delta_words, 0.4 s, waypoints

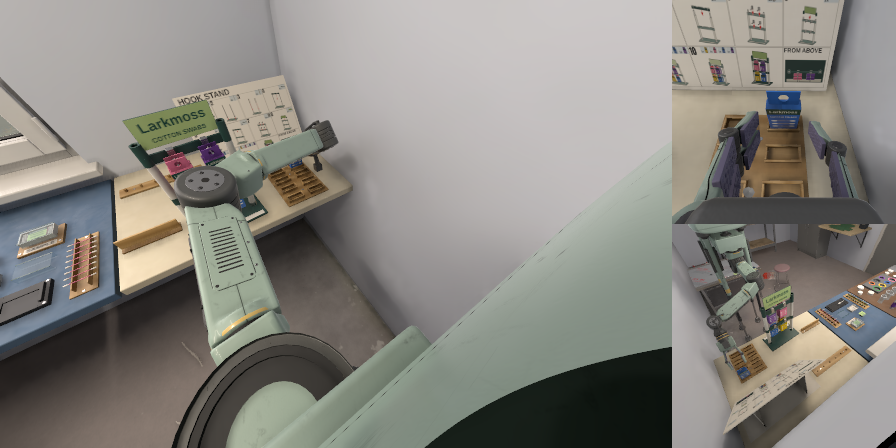R -141 494 751, -43 64 64, 83 0 56, 63. Base. Camera 590, 0 77 63, 100 0 0

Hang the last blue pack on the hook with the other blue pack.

R left 19 down 27 away 26 tipaway 0 close 3
